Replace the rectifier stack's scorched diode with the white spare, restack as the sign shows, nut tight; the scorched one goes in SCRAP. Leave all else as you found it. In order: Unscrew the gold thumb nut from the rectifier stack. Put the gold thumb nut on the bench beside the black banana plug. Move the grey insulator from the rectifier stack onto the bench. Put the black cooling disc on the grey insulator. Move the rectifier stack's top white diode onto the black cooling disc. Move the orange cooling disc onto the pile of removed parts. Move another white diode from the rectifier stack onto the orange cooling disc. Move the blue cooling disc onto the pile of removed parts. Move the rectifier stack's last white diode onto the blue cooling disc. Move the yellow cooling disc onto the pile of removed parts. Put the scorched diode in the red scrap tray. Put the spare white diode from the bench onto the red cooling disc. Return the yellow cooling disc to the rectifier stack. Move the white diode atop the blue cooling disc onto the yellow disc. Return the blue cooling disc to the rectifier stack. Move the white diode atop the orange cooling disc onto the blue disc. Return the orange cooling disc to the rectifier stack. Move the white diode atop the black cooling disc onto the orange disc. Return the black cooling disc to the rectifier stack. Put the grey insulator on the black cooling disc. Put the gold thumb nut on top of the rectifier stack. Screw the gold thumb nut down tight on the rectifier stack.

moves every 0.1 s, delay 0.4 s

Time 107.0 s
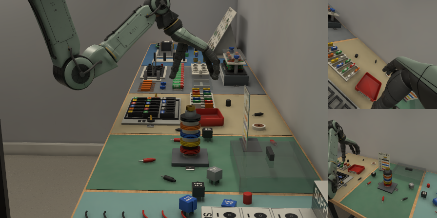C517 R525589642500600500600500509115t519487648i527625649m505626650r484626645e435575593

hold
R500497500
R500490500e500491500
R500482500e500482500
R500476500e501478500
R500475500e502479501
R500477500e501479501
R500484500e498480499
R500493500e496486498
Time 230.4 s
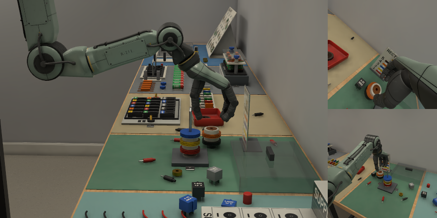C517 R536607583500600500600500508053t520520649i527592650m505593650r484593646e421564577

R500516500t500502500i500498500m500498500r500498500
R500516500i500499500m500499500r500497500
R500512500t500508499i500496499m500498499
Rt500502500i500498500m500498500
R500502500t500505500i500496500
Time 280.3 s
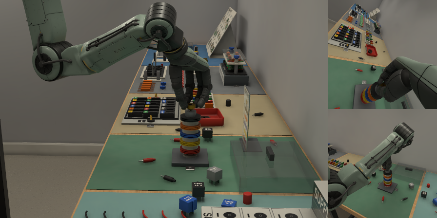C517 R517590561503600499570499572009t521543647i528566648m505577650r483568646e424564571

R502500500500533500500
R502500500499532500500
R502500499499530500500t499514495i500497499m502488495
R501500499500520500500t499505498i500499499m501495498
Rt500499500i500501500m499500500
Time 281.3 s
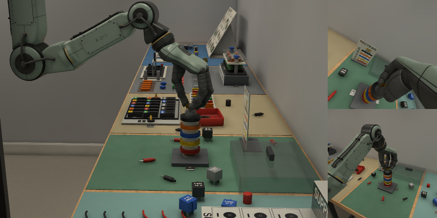C517 R519590562500600500597500475012t521541648i528567648m504578650r483568646e410565578

Rt498487501i499515501m500508499r500512500
Rt499490501i499516501m501504500r500512500
Rt499495500i499507501m501500500
Rt500499500i500500501m501497500
hold
hold
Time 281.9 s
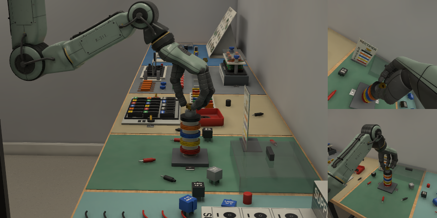C517 R519590561500600500597500475031t520532648i527580649m504585650r483578646e410565578

R512502502500497500500
R523503504500494500500
R528501500500493500500
R526500493500493500500
R515500482500492499500t498503500
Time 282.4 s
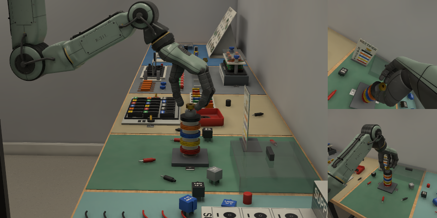C517 R519590562500600500597500476035t519529648i527583650m505583650r483583646e412565577

R501500475500492499500t496504500
R484500480500493500500t494501500
R474501492500493500500t494497500
R475501508500492500500t496494501
R483501520500492500500t499492501
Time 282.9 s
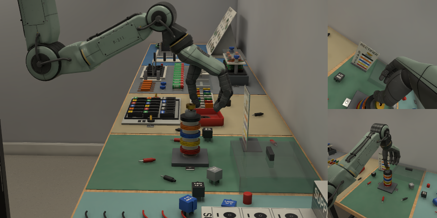C517 R531590559500600500599500490032t524532648i527583650m505583650r483584646e422564575

R497501525500493500500t502495501
R509501523500493500500t505498500
R519500513500493500500t506502500
R524500502500493500500t505506500
R520500487500493500500t502509499
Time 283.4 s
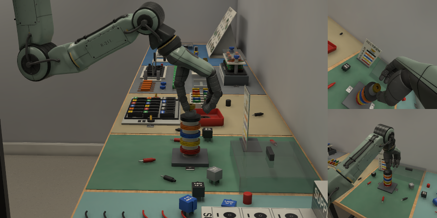C517 R522591559500600500600500503036t513528649i527583650m505583650r483584646e415565576

R510500476501492500500t497510499
R493500476500492499500t491506499
R478501484500492499500t490499500
R474501500500492500500t493493501
R478501515500493500500t497491501
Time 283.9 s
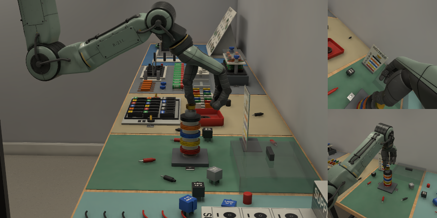C517 R530591562500600500599500517033t529531649i527583650m505583650r483584646e425564573

R489501524500493500500t501491501
R501501526500492501500t505495501
R515500519500492501500t507500501
R523500508501493500500t506505500
R523500493501493500500t503509499
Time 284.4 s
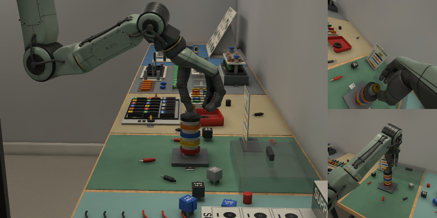C517 R522591560501600500595499530035t512529648i527583650m505583650r483584646e419565575

R516500480500493500500t498510499
R501500474500493499500t491508499
R484501478500492499500t489500500
R475502492500492500500t492494501
R474501508500492500500t496491502
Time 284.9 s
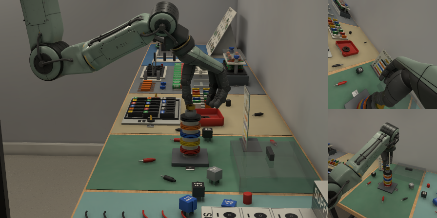C517 R529591565499600500590500543035t529529649i527583650m505583650r483584646e429563572

R483501520500492500500t500491502
R494501526500492501500t505495501
R508501523500493501500t508500500
R520500515500493500500t507506500
R524500500501493500500t504509499
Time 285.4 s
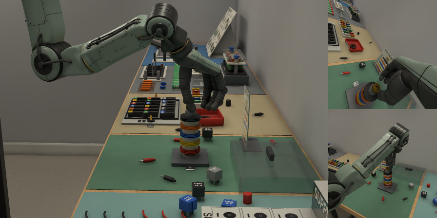C517 R521591560501600500583499556034t512530648i527583650m505583650r483584646e424564572

R521500485501492500500t498510499
R507500475500492499500t492507499
R490501475500492499500t490499500
R478501486500493500500t492494501
R473501501500493500500t497490501
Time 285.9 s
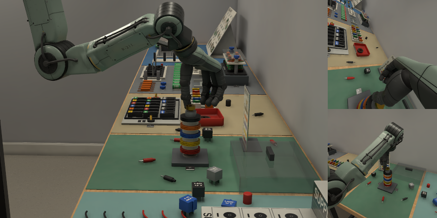C517 R527591568499600500575500566034t529530649i527583650m505583650r483584646e433562570

R478501515500492500500t501491501
R486501523500492501500t506494501
R502500525500493501500t508500501
R515501521500493501500t506505500
R524501506500493500500t503508500
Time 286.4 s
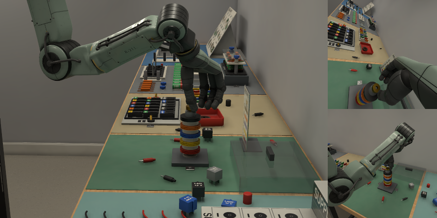C517 R521591561501600500565499576034t512529648i527583650m505583650r483584646e431563569

R525500490500492499500t498510499
R514500478501492499500t492507499
R498501472501492500500t489499500
R482501479500492500500t491493501
R474501490500493500500t495488502
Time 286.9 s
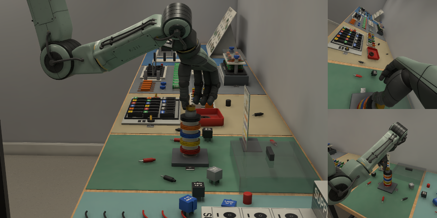C517 R523592570499600500555501584038t528526649i527583650m505583650r483584646e435562569

R478500495t500491501
R488500495t503494501
R497501496t504498501
R501501497t503501500
R501500498t503503500
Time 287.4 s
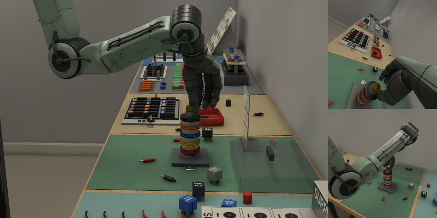C517 R521592560501600501542499591033t514530648i527583650m505583650r483584646e438561565

hold
hold
hold
hold
hold
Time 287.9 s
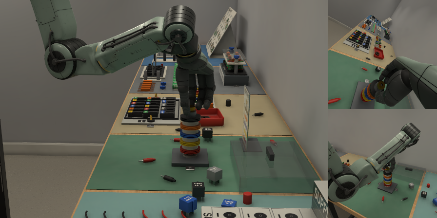C517 R519592559500600500542500591035t519529649i527583650m505583650r483584646e437561565

Rt500502500i500497500m500499500r500497500
Rt500505500i500493500m500495500r500494500
Rt500508500i500490500m500492500r500491500
Rt500511500i500493500m500489500r500494500
Rt500502499i500497499m500501500r500495500
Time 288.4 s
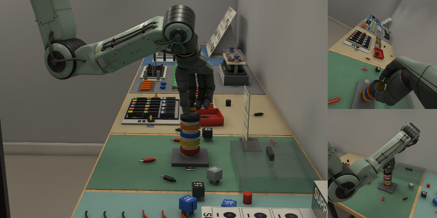C517 R519592559500600500542500591034t520530649i527582650m505583650r483584646e437561565

Rt501508497i500493497m500501499
Rt502516494i499488496m500500498
Rt501509497i500492497m500499499
R500499500500503500500t501509498i499490498m500498500r500498500
R501500500500520500500t501510497i500489497m500498500
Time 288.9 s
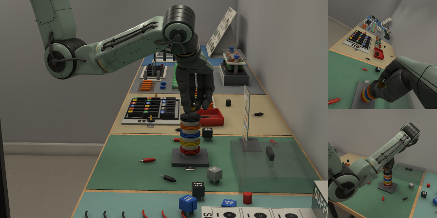C517 R519592559500600500542500591020t520537649i527576651m505576650r483574646e437561565

R500500501499539500500t501512497i499488497r500498500
R499500501499545500500t502515496i499487496m500498499
R500500500500543499500t504518494i499486495m500497498
R500500500500539499500t506520493i499484495m500495498
R501500499499536500500t506518494i499486495
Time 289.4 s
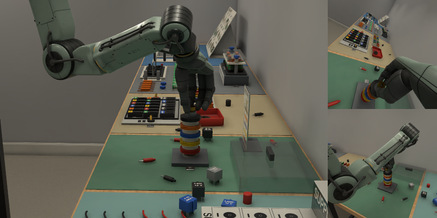C517 R519592559500600500553500585017t519539648i528576650m505575649r483572646e434562566

R501500499499534500500t506516495i498487496m500496499
R500500500500533499500t507518494i498486495
R500500500500531500500t508521493i498484495m501495498
R500500500500531500500t509519494i498485495m501496498
R500500500499531500500
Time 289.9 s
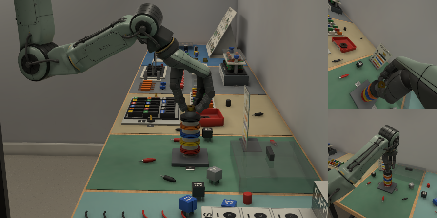C517 R518592560499600500598501518016t517540647i529575650m505575649r483571646e413565577

R500500500499531500500t509517495i498486496
R500500500500531500500t509517495m500497499
R500500500500527500500t506511497i499491497m500498499
R500500500500516501500t501503499i500498499m500499500
Rt499500500i500500499m500501500
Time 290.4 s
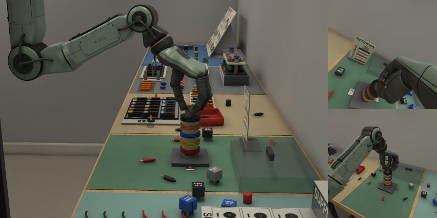C517 R519592560500600500591500460016t516540647i528575650m506575648r483571646e409565578

Rt501500500i500501500r500501500
Rt501499500m500502500r500502500
R500500500i500501500
Rt501496500i500503500m500504500r500504500
Rt502492500i499507499m500506500r500508500
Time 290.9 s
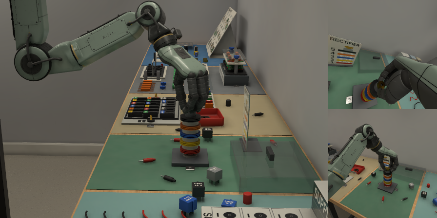C517 R519592560500600500574500433019t515538648i528577650m505575649r483571646e412565577

Rt503492501m500506501r500510500
Rt503495501i499503500m500503501
hold
Ri500499500
hold
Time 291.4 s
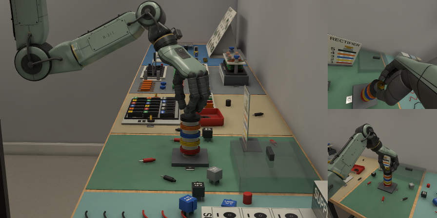C517 R519592560500600500574500433032t517531648i527583650m505582649r483579646e413565577

Ri500499500
hold
R500497500t500498500i500502500m500503500r500503500
R500487500t500494500i500506500m500506500r500506500
R500476500t500491500i500509500m500510500r500509500
R498465500500499500500t500489500i500511500m500511500r501511500
R495460501500496500500t500489500i500511500m500511500r501511499
R490468503500492500500t500488500i500511500m500511500r500511499
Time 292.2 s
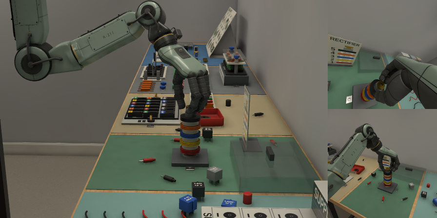C517 R519591560500600500574500433036t519529649i527584650m505584650r483585646e414565577

R485479504500488501500t500489500i500511500m500511500r500511500
R479490504500485501500r500507500
R477496504500484500500m500504500
R477500505500484500500
R479500505500484500500
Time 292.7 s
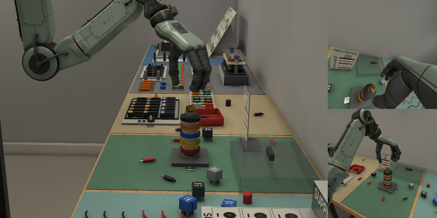C517 R516573561501600500580499440069t519512649i527600650m505600650r484601645e417565577

R484500503501488500500
R490500502501492500500
R495500501
R499501501500499501500
hold
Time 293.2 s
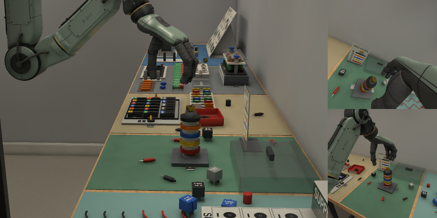C517 R504571563501600500594499466080t519507649i527606650m505606650r484606645e403564579

R500500500
hold
hold
hold
R500501499
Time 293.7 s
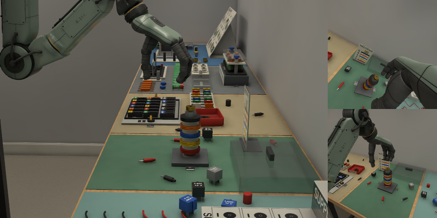C517 R502571563500600500596500471080t519507649i527606650m505606650r484606645e403564579

hold
hold
hold
hold
hold
hold
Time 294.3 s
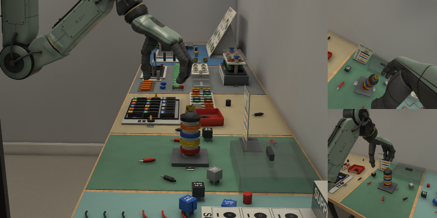C517 R502572563500600500596500471080t519507649i527606650m505606650r484606645e402564579

hold
hold
hold
hold
hold
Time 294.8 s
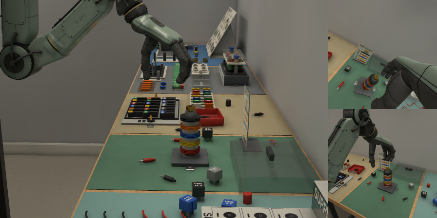C517 R502572563500600500596500471080t519507649i527606650m505606650r484606645e402564579

hold
hold
hold
hold
hold
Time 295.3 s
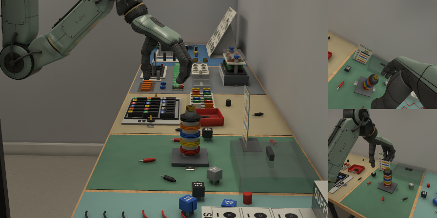C517 R502572563500600500596500471080t519507649i527606650m505606650r484606645e402564579

done
